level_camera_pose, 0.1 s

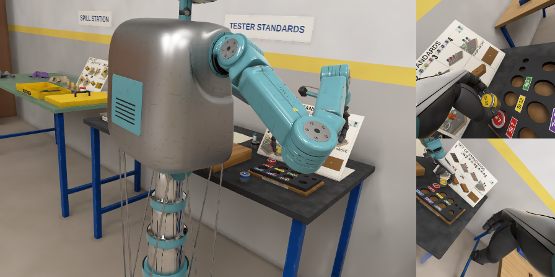R 403 275 956, 0 100 0, 69 0 73, 56, tips 15 11 125, 21 82 125, 4 82 125. L 345 444 1337, -1 100 0, -94 -1 -35, 33, tips 15 -22 124, 21 -70 125, 4 -70 125. Base. Camera 548, 2 30 95, 100 -8 0
R601569489500600500569500573056t500500500i500500500m500500500 L586611584499600500406499465033t500500500i500500500m500500500 B500500500

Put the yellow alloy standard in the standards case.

Rt500499500 L591614578500600500405500469018t501484496i499510497m500506498
